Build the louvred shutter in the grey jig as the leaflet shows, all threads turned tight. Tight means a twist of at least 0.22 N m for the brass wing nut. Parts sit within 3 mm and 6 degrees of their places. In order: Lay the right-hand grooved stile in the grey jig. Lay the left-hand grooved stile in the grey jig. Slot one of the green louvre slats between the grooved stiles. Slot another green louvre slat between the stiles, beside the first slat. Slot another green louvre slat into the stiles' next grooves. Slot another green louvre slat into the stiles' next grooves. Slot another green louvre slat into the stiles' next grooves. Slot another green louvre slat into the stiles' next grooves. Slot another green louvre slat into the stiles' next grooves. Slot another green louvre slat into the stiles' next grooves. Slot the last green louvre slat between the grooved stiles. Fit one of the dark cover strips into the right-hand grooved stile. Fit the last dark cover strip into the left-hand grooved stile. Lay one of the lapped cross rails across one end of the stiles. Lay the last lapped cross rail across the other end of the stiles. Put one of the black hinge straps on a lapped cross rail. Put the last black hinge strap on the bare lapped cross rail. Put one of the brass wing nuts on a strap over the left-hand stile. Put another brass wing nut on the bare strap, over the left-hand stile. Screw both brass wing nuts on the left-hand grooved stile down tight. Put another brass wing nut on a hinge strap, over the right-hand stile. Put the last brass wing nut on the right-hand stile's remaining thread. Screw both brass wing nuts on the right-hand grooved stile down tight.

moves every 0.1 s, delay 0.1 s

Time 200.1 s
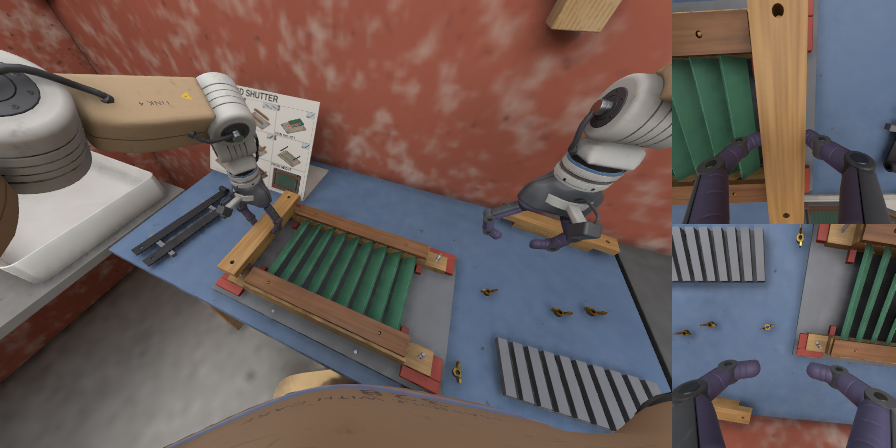C550 R582584308500600500406500533047t500468630i500531630e622503273 L454609340500600500409500542043t500529646i500470646e429522294

hold
hold
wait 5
L499500499499500501500
L500502499498499501500
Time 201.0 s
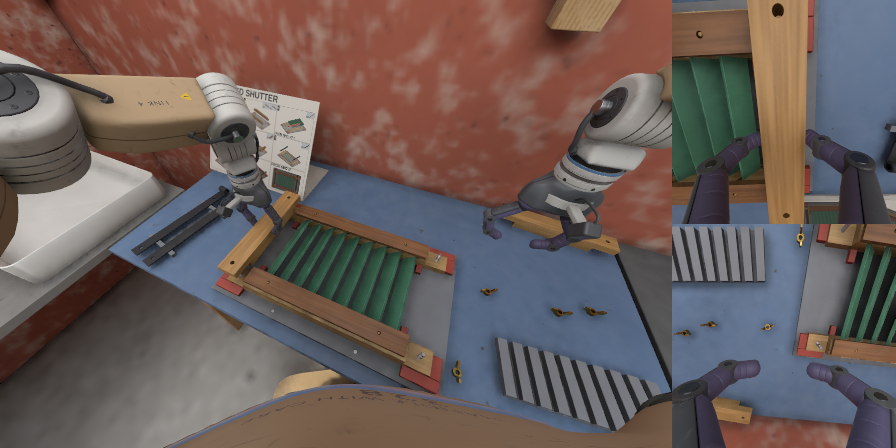C550 R582584308500600500406500533047t500468630i500531630e622503273 L454609340500600500409500542043t500529646i500470646e429522294

L500503499498499501500
L500501498
L499500498
L500500498
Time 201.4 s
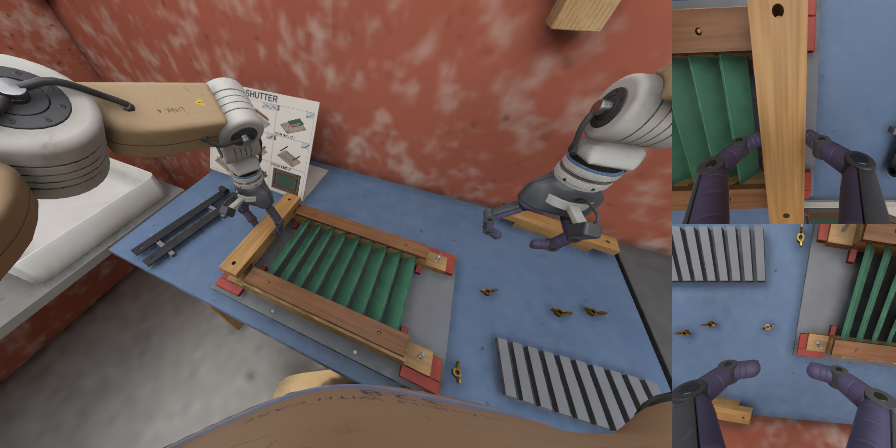C550 R582584308500600500406500533047t500468630i500531630e621503273 L454611340498600497409500541043t500529646i500470646e433524294

hold
L499500499
hold
L498499498
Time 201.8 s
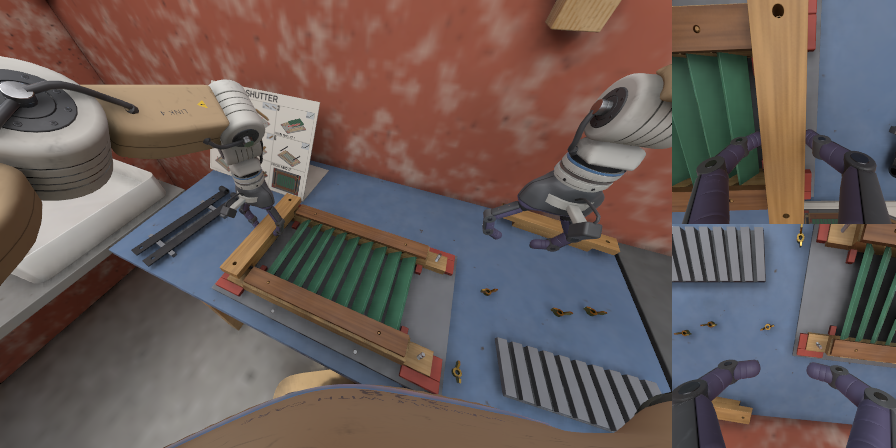C550 R582584308500600500406500533047t500468630i500531630e621503273 L455612341498600497409500541043t500529646i500470646e433524294

L498499497
L498499496
L499499496
L499499496
